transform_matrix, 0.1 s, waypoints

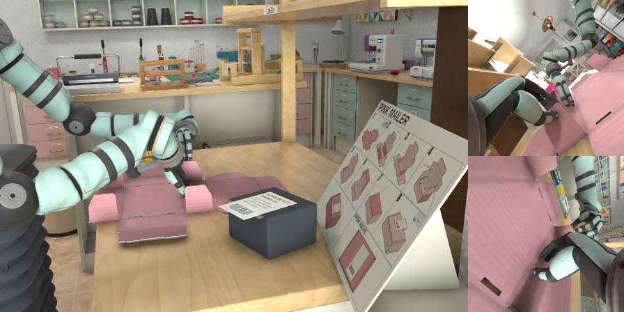R 515 -30 797, 38 0 -93, 2 100 1, 22, tips 13 22 104, 18 56 105, 3 57 105. L 526 95 847, 1 -72 -70, -1 70 -72, 21, tips 13 -23 104, 18 -56 106, 3 -57 105. Base. Camera 458 -1001 1142, 17 95 -26, 98 -18 -3
right matrix: -0.926 0.024 0.376 0.515 0.025 1.000 -0.002 -0.030 -0.376 0.007 -0.927 0.797; gripper: 0.022; thumb: 0.013 0.022 0.104; index: 0.018 0.056 0.105; middle: 0.003 0.057 0.105
left matrix: -1.000 -0.008 0.010 0.526 -0.012 0.696 -0.718 0.095 -0.001 -0.718 -0.696 0.847; gripper: 0.021; thumb: 0.013 -0.023 0.104; index: 0.018 -0.056 0.106; middle: 0.003 -0.057 0.105
base: 0.000 0.000 0.000

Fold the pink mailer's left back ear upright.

right matrix: -0.932 0.024 0.361 0.515 0.024 1.000 -0.004 -0.031 -0.361 0.005 -0.932 0.793; gripper: 0.023; thumb: 0.013 0.022 0.105; index: 0.019 0.058 0.105; middle: 0.003 0.057 0.106
left matrix: -1.000 -0.010 0.006 0.528 -0.012 0.830 -0.557 0.079 0.001 -0.557 -0.830 0.837; index: 0.018 -0.057 0.106
base: -0.001 0.000 0.000
